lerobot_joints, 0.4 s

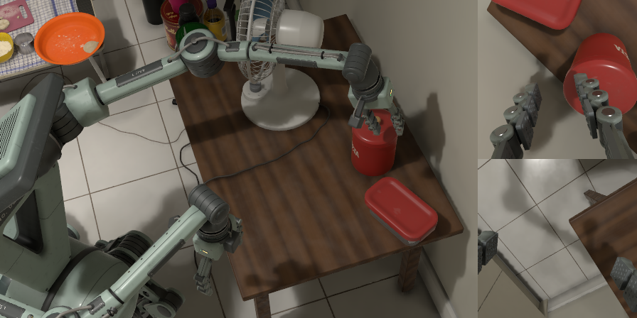R joints 100 3 -81 73 -83 102 -108, 547 95 192, 0 0 -100, 0 100 0, 116. L joints 111 44 -109 38 94 -82 94, 720 554 215, 25 18 -95, -94 -18 -29, 40. Torso joints 46. Camera 1046 -505 1652, -33 48 -81, 88 47 -8
{"right_j1.pos": 99.5, "right_j2.pos": 3.1, "right_j3.pos": -81.1, "right_j4.pos": 73.2, "right_j5.pos": -83.4, "right_j6.pos": 101.7, "right_j7.pos": -108.5, "right_grip.pos": 100, "left_j1.pos": 110.7, "left_j2.pos": 44.1, "left_j3.pos": -109.5, "left_j4.pos": 38.1, "left_j5.pos": 94.1, "left_j6.pos": -82.5, "left_j7.pos": 94.4, "left_grip.pos": 34, "t1.pos": 46.3}

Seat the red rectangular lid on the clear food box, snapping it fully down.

{"right_j1.pos": 99.6, "right_j2.pos": 3.0, "right_j3.pos": -81.1, "right_j4.pos": 73.1, "right_j5.pos": -83.4, "right_j6.pos": 101.7, "right_j7.pos": -108.5, "right_grip.pos": 100, "left_j1.pos": 113.8, "left_j2.pos": 46.1, "left_j3.pos": -116.2, "left_j4.pos": 43.2, "left_j5.pos": 87.9, "left_j6.pos": -85.1, "left_j7.pos": 71.8, "left_grip.pos": 34, "t1.pos": 45.6}
